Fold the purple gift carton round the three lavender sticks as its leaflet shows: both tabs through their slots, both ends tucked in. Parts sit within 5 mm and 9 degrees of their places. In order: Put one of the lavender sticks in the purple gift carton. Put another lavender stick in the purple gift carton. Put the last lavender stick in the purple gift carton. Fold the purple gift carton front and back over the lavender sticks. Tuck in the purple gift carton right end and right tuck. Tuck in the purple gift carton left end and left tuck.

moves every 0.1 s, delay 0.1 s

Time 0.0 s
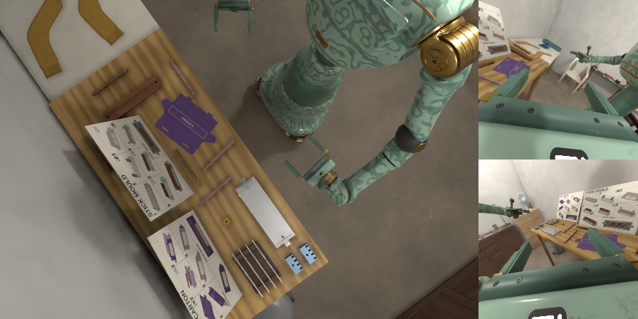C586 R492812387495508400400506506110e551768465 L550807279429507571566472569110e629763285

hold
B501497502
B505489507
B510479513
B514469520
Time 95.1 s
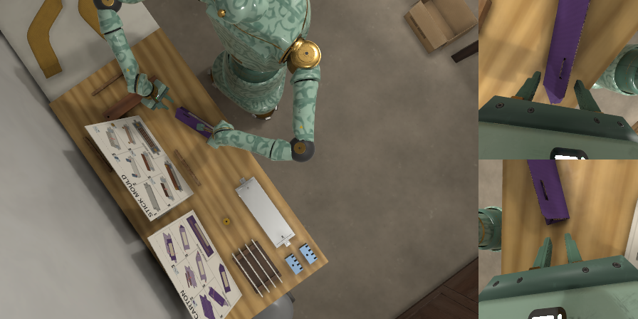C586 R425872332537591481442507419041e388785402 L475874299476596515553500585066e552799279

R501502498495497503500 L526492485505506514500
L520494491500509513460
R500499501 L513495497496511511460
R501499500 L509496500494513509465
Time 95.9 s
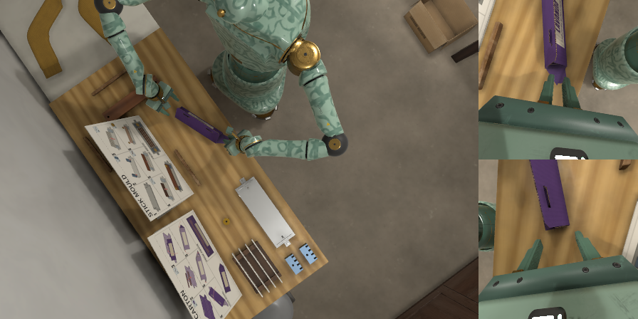C586 R429873329531593480445500416064e390784399 L487870294452585522572524565017e582802284

R534507478507500512500e535490451 L505498503492514509500
R533508478507500512500e541493451 L506497502492513509500
R531508479507500512500 L505497503494512508500
R528508481508500512500 L504498503495511506500
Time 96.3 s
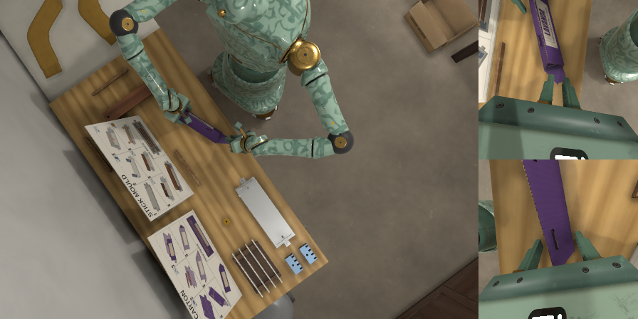C586 R443877319515598491446500416064e403782380 L489869295446581522579540546017e587803286

R524507484507500511500 L502499502497507504500
R519507488505500509500
R511507493502500505500
R504507498501500502500
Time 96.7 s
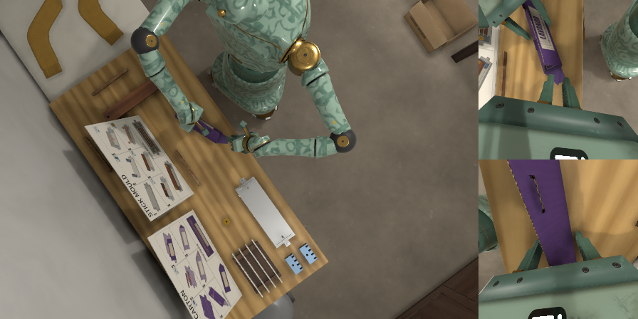C586 R452880313501600500446500416064e421783366 L490869296444579524581545538017e589803287

R501505500
hold
R500502500499500500497
hold
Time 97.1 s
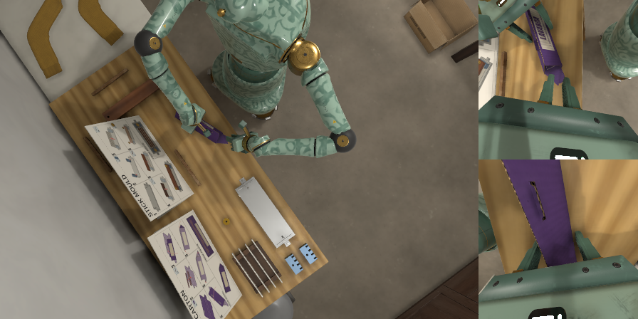C586 R453881313500600501445500416064e423784364 L490868296444579524581545538017e589803287

R500502500500500500497
hold
hold
R500502499499500500483
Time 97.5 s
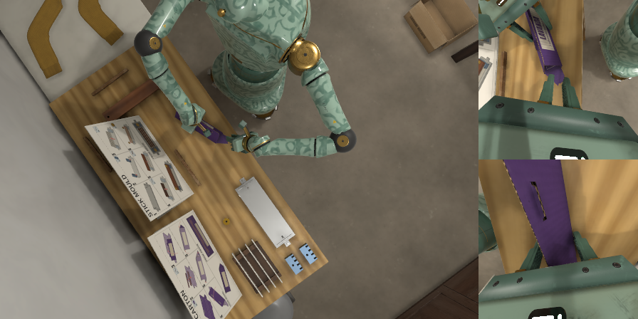C586 R453881313500600501445500416057e423784364 L490869296444579524581545538017e589803287

hold
hold
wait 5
R500500500498500499500
R500498500497500497500
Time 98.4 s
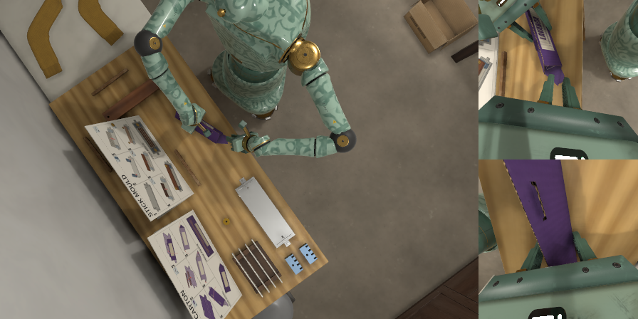C586 R453881313500600500445500416055e423784364 L490868296444579524581545538017e589803287

R500495500496500495500
R500494500497500495500
R499494501497500495500
R500495501497500495500
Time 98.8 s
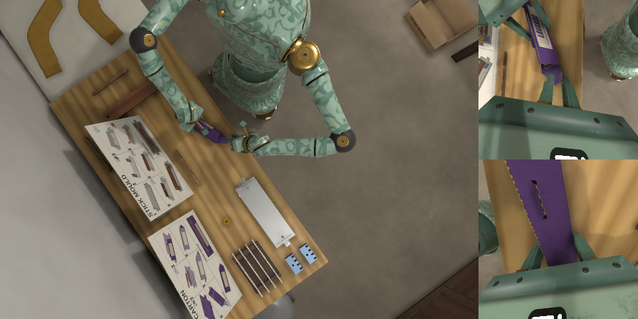C586 R453880313506600496445500416055e419784366 L490868296444579524581545538017e589803287

R500496501
R500498501
hold
R500499500
hold
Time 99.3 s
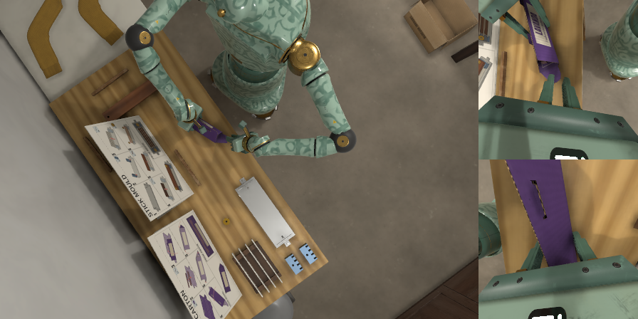C586 R453879313510599494445500416055e416784368 L490869296444579524581545538017e589803287

hold
L498505504497500503500
L496511507495500506500
L495514507496501506500
L496512504
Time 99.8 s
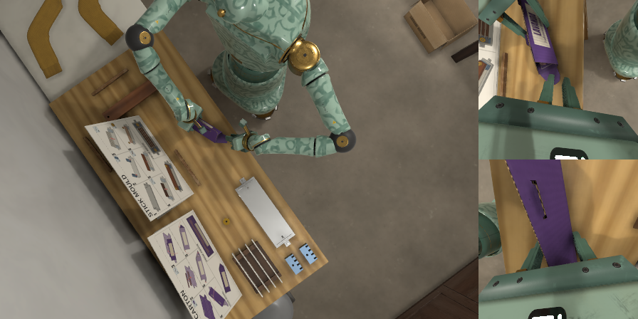C586 R453879313510599494445500416055e416784368 L489871297441578521579550537017e589804287

L495508500499500501500
L494504498
L493501497
L493501497501500499500
